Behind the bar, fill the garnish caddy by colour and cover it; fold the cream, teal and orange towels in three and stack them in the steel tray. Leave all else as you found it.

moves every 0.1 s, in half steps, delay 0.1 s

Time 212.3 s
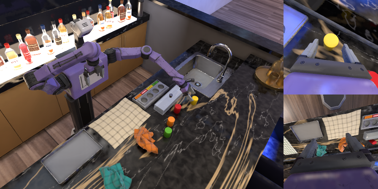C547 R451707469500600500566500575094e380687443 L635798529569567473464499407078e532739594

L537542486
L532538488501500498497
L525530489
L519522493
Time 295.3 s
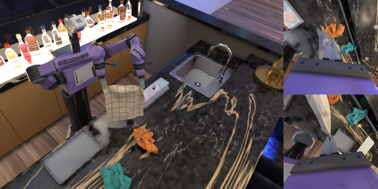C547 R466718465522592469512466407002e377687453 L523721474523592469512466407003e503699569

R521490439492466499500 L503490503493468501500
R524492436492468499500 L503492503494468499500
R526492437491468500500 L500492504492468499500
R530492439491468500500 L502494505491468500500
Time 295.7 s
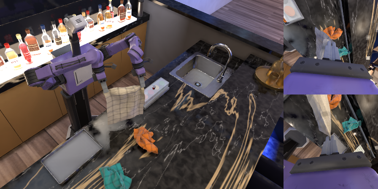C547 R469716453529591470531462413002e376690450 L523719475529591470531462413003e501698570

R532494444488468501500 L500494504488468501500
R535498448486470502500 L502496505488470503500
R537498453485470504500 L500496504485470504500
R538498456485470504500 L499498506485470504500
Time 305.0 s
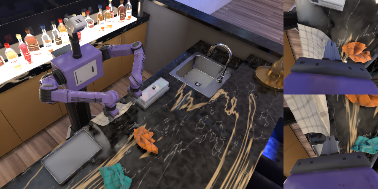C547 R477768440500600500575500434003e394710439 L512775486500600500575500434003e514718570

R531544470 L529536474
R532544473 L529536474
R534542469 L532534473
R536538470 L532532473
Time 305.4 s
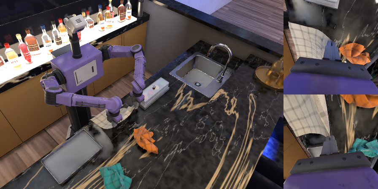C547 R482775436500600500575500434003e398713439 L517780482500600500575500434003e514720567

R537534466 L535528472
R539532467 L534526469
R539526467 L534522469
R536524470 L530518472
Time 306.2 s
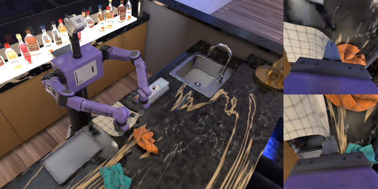C547 R494784426500600500575500434003e412723444 L527787474500600500575500434003e510726556

R500500500
hold
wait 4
R505500498 L503500497
R510500493 L508500493
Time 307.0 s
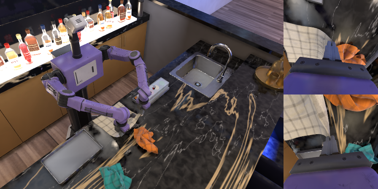C547 R494784426500600500575500434003e412723444 L527787474500600500575500434003e510727556

L509502491
R503500497 L506504492
R493500506 L500504500
R482500516 L493506506
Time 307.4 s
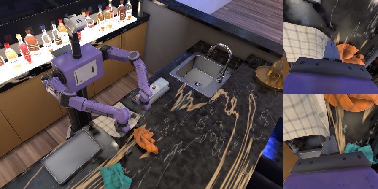C547 R495784425500600500575500434003e414724445 L528788472500600500575500434003e510727554

R475500522 L489506510
R473500525 L486508511
R474502523 L487510509
R474504523 L489514510
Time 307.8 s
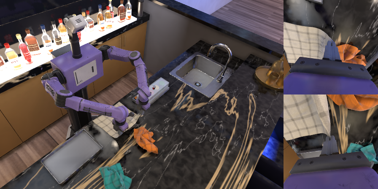C547 R491784428500600500575500434003e409722443 L526789474500600500575500434003e511727556

R474506523 L489516510
R474510523 L491516511
R477512522 L489516510
R477516521 L490516508
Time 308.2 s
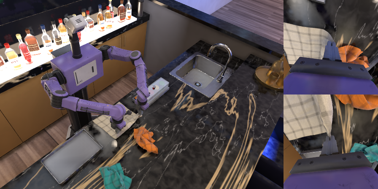C547 R486786432500600500575500434003e403720439 L525792475500600500576500434003e512728558

R478520519 L490518508
R479522517 L492518507
R479522517 L492520507
R479522517 L492520507
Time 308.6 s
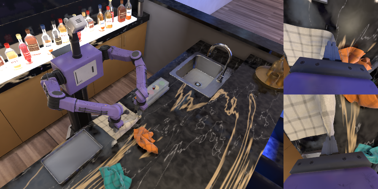C547 R483789435500600500575500434003e401720438 L523795477500600500576500434003e513729559

R481522518 L490520507
R481524518 L492518507
R481524518 L492518507
R481524518 L492518507
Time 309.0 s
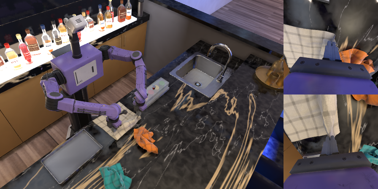C547 R480793438500600500575500434003e397721436 L522798478500600500575500434003e514730561

R482524516 L492518507
R483526514 L492518507
R483528514 L493518506
R485530513 L493518506
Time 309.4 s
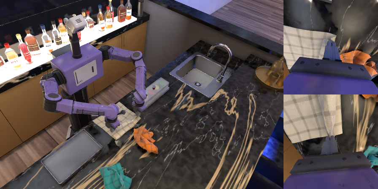C547 R477797440500600500575500434003e396722435 L521801479500600500575500434003e514731561

R489530510 L496518505
R490532508 L497520503
R493532506 L497522503
R494534504 L497524501
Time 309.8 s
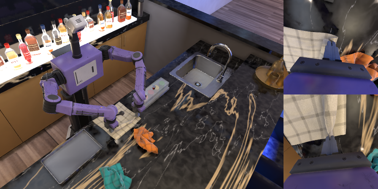C547 R475802442500600500575500434003e395724434 L520804479500600500575500434003e515733562

R497532503 L499522502
R497530501 L500518500
R499522502 L500514500
R499518502 L500510500
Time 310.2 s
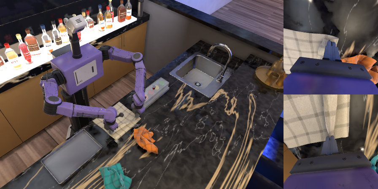C547 R475807442500600500575500434003e395726433 L520808480500600500576500434003e515735562

L499506502
hold
hold
L500500500
hold
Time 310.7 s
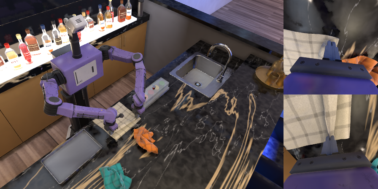C547 R475809443500600500575500434003e395727433 L520809480500600500576500434003e515735562

hold
R497500503500500500511 L494500504500500500511
R490500507500500500524 L490500508500500500524
R486500511 L485500513
R485498513500500500512 L484500515500500500512
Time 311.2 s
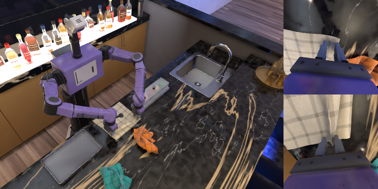C547 R474809443500600500575500434027e395727433 L519809480500600500575500434027e515735562

R484498515 L483500514
R485498513500500500512 L485498513500500500512
R483500512 L485498513
R485498513500500500508 L485498513500500500508
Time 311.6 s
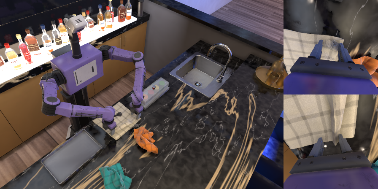C547 R471809446500600500575500434050e392727432 L516809483500600500576500434051e516734565

R485494513 L485494513
R489490510 L489490510
R492490507 L492490507
hold
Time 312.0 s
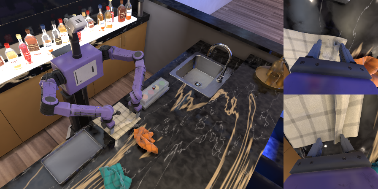C547 R469808447500600500576500434058e391726432 L514808485500600500575500434059e517734566

hold
hold
R497488501 L499488502
R497472503 L497472503
R493452506 L492452507
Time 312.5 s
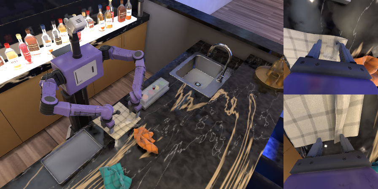C547 R469807448500600500576500434058e391725432 L513807485500600500576500434059e517733567

R491440509 L485440513
R485434513 L478434519
R482436516 L474434523
R476440520 L467440529e503476528
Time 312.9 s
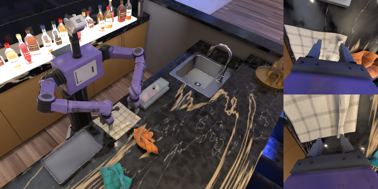C547 R467796450501600500576500434058e387720432 L511796488500600500575500434059e517727570

R474446523 L461446533
R471452524 L457452537
R470458528 L456458539
R468466527 L456466539
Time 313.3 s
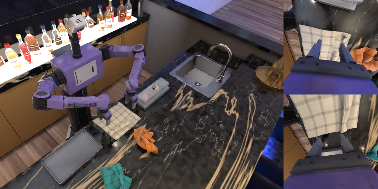C547 R462787453501600500576500435058e382716433 L504787493500600499575500434059e517724576

R471472526 L457472537
R476480520 L464480530
R483488514 L474486523
R490494508 L485494513
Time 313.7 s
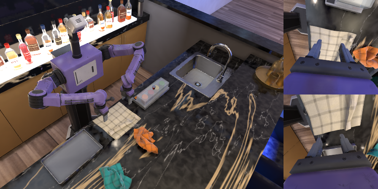C547 R457783457501600500576500434058e378714433 L497783499500600499576499434059e518722580

hold
hold
hold
hold
B500500496
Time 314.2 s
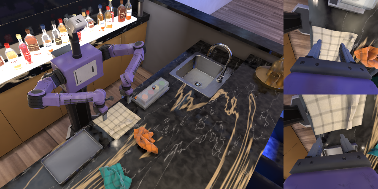C547 R457783458500600500576500434058e378714433 L497783499500600500575500434059e518721581

B499500488
B498500478
L498500499 B497500469
B497500460
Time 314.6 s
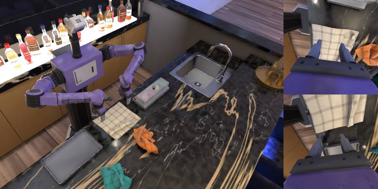C547 R452783455500600500572500431058e371714434 L493783495500600500572500431059e518721575

R496500498 B496500452
L498500499 B495500444
B494500437
B494500431
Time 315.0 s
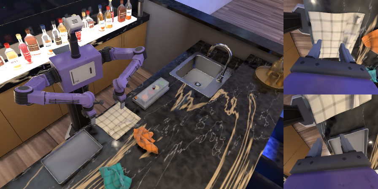C547 R437783450500600500563500422058e358714438 L484783484500600500563500422059e519721563

B493500425
L498500499 B493500420
L498500499 B493501416
R497498501 B493501413
